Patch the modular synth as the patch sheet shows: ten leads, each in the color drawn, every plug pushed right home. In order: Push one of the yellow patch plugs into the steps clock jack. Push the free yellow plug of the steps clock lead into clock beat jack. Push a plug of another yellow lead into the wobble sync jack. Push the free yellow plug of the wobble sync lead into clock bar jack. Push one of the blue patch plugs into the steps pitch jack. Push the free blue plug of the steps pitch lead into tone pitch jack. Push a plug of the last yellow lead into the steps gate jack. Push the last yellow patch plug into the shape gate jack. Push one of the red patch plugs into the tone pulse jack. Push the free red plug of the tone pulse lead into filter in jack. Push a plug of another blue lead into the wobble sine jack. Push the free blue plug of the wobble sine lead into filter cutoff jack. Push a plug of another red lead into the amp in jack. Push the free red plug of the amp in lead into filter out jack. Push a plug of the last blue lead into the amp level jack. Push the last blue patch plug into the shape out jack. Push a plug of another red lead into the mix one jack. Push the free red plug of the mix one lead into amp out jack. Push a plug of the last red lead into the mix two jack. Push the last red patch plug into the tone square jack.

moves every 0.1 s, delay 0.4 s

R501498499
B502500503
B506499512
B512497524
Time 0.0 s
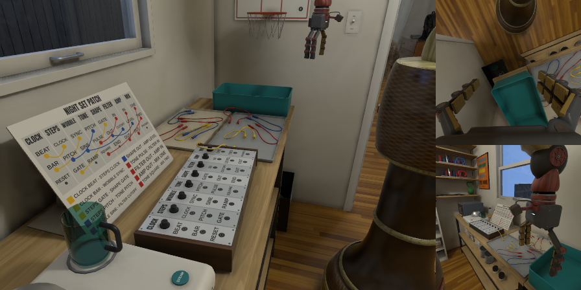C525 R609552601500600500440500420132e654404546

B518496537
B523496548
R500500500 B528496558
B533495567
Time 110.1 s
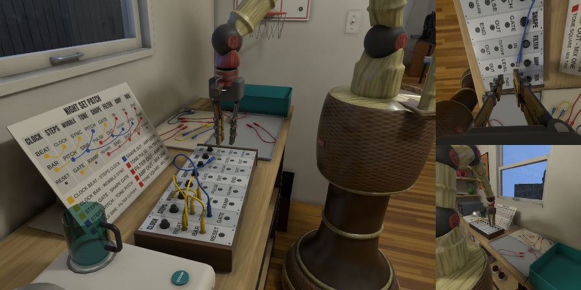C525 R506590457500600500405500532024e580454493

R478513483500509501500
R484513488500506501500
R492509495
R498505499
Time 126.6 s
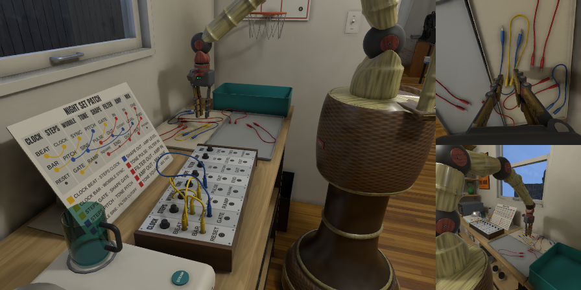C525 R482602550500600500410501543024e568473535

R492527482
R496523490
R500514496500501501500
R501507499
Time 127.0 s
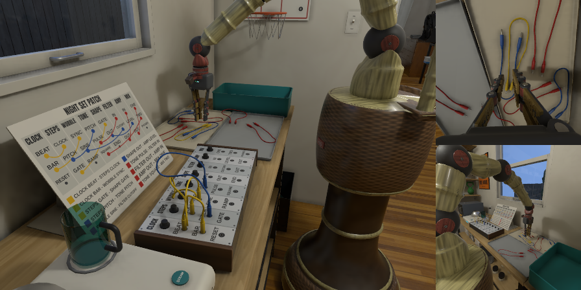C525 R480607545501600499411501545014e564478533

R501501500
hold
hold
R501500500500500500495
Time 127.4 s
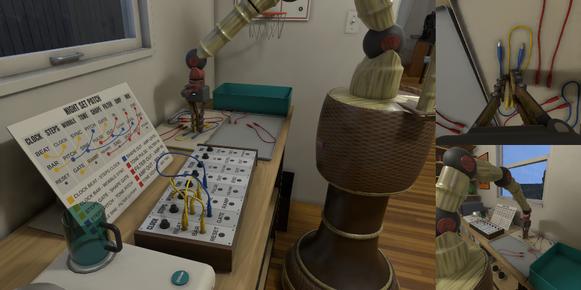C525 R478616541500600500412500547010e561483532

R501500500500500500495
R501500500500500500495
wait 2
R501500500500500500492
Re505514499
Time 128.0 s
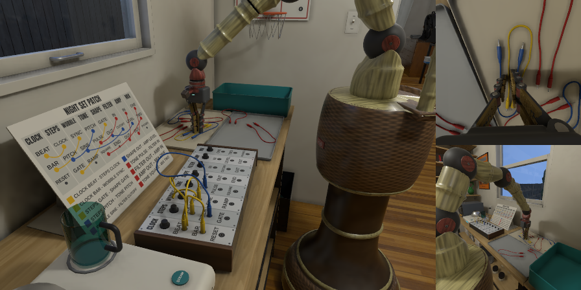C525 R478616541500600500412500547010e561483532

Re505514500
hold
hold
hold
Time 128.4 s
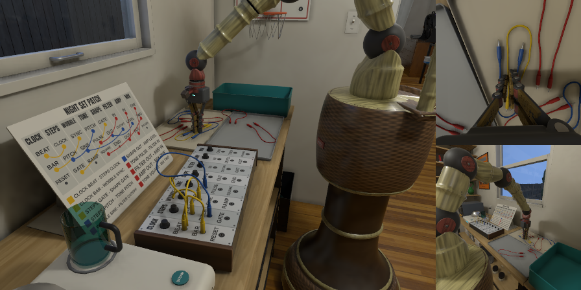C525 R478616541500600500412500547003e561483532

hold
hold
hold
R502495500
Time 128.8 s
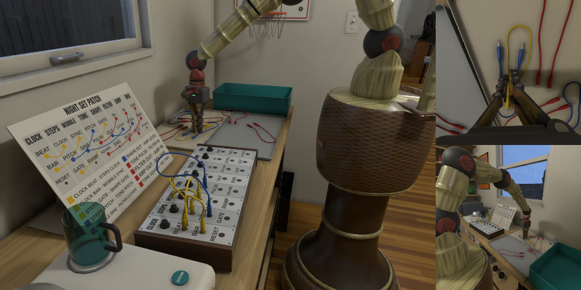C525 R478616541500600500412500547003e562485532

R502489500
R502475500
R506463498
R517461493
R529469487
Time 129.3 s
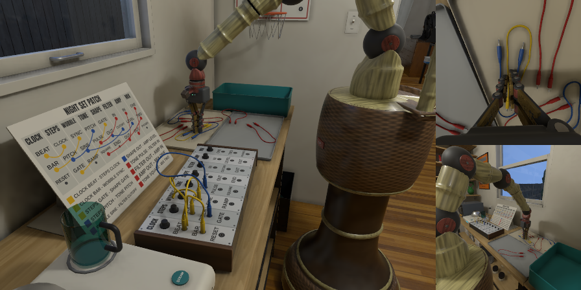C525 R478616541501600500412501547002e563485532

R539482482
R542492480
R545500480
R542504481
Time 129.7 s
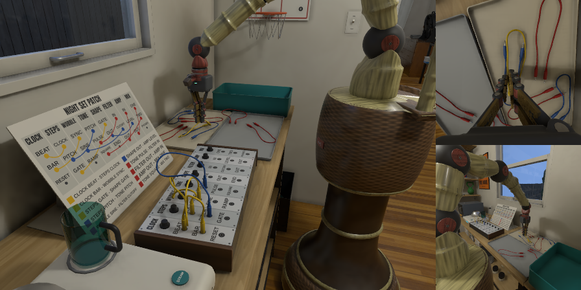C525 R484602539500600500412500547002e571473530

R535517485
R526529489
R514534494
R505528498
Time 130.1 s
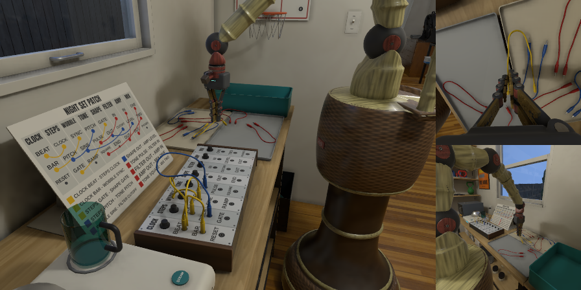C525 R501601531500600500412500547002e583465526

R501518500
R501509501500500501521
hold
hold
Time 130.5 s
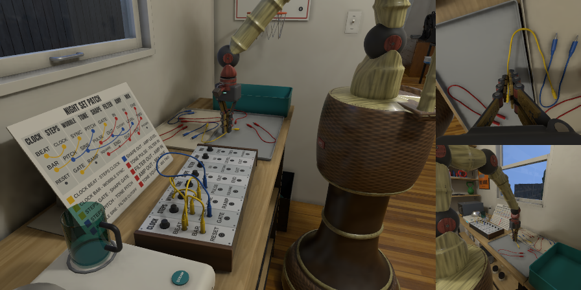C525 R508613528501600500412501547002e581469525

hold
hold
hold
hold
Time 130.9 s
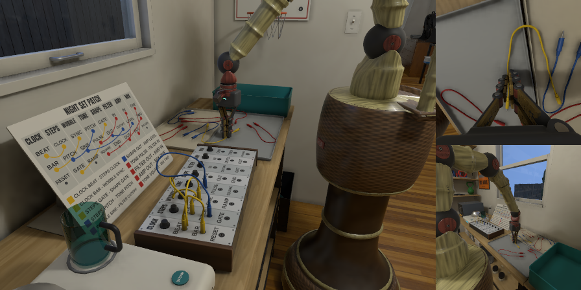C525 R508616528500600500412500547002e580470525

hold
hold
hold
R502494500
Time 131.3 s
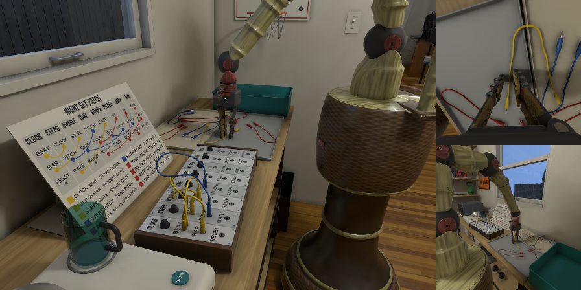C525 R508616528500600500412500547023e581470525

R503487502
R508477510500501500500
R515473520500502500500
R521475530500504500500
R524482535500505500500
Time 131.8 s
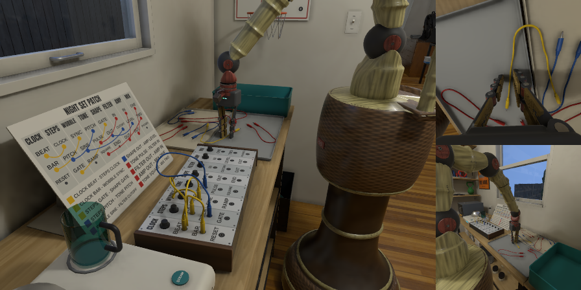C525 R508615528500600500412500547024e582469525

R524488535500505500500
R522490531500505500500
R516492522
R510495513
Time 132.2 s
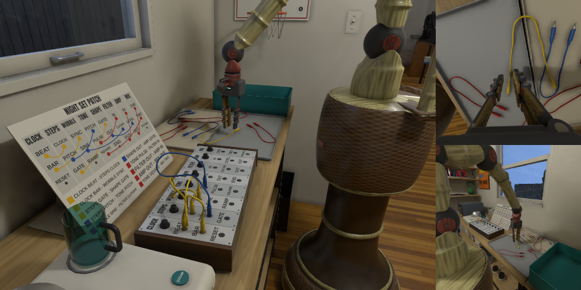C525 R513606535500600500413500550024e588463528

R504497505
hold
R500498500
hold
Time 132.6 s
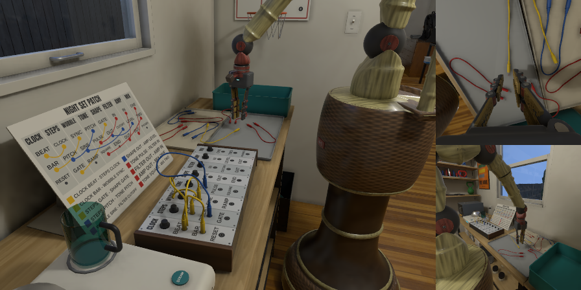C525 R522602548499600499417500555024e595459533

hold
hold
R498503496500501500500
R495509491500502500500
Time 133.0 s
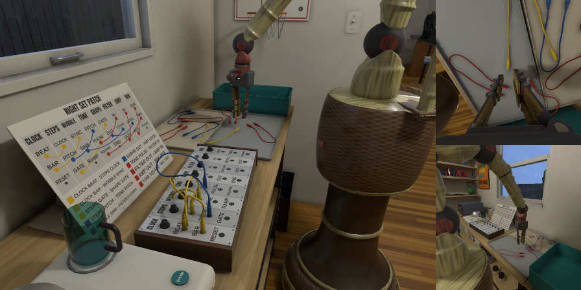C525 R522602549500600500417500555024e595459533

R490518485500504499500
R488525482500505499500
R490526485500504500500
R495522491
R500513497
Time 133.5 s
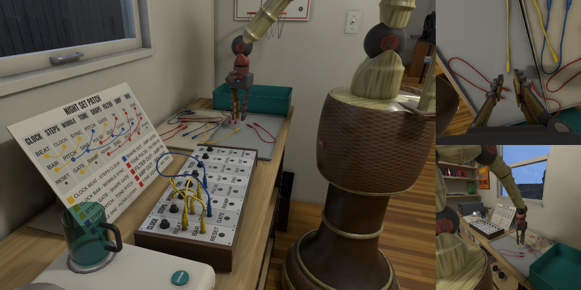C525 R520606546500600500418500558024e591461532

R502507500
hold
hold
hold
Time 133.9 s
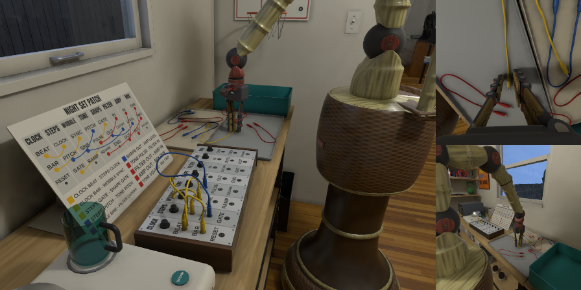C525 R517615541501600500420501561024e586466531

R501501500500500500490
R501501500500500500490
R501501500500500500490
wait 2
R501501500500500500481
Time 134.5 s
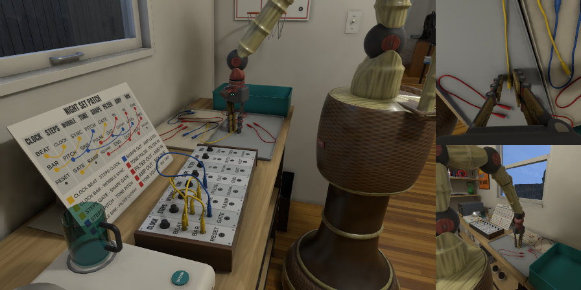C525 R517616541500600500420500561023e585467531

hold
hold
hold
hold
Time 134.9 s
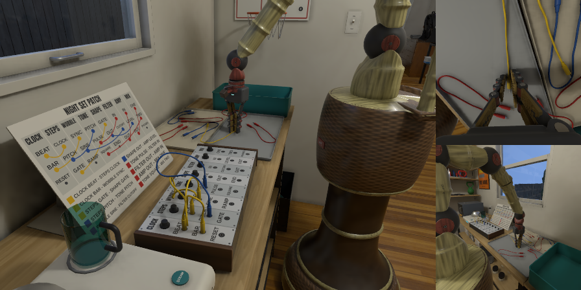C525 R517616541500600500420500561013e585468531

hold
hold
hold
hold
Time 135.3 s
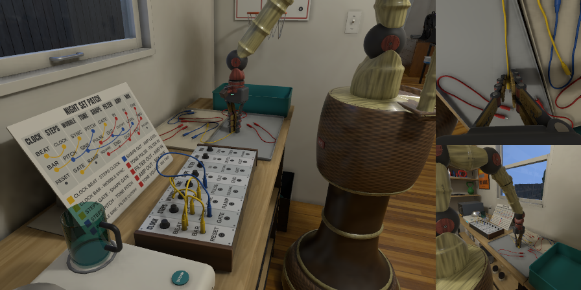C525 R517616542500600500421500561009e585468531

hold
hold
R502491500
R502479500
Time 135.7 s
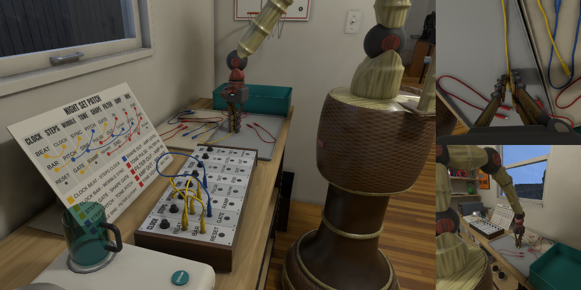C525 R517616541500600500421500561008e585468531

R500458501
R501442500500499500500
R501432500500496500500
R501431499501492499500
R501432498501485498500
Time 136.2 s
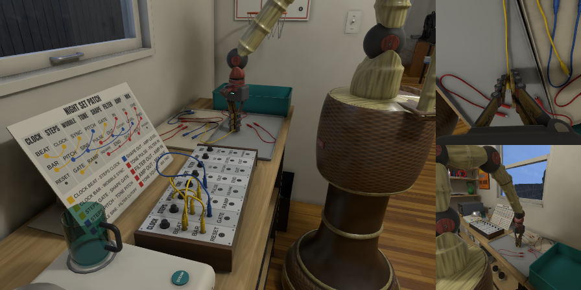C525 R517613541500600500421500561008e587466531

R500434497501478498500
R501436498502473498500
R501438498502470498500
R502439496503466497500
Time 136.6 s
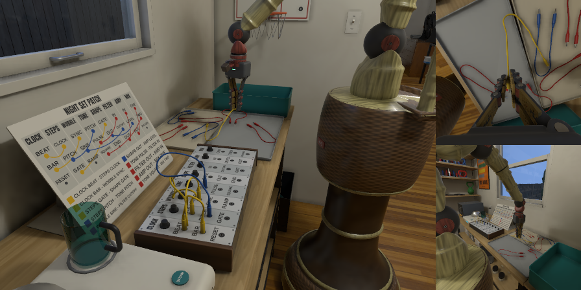C525 R517588541499600501417499556008e598452529

R501439495503461497500
R501439495504454497500
R501439494504449496500
R502440493505446495500
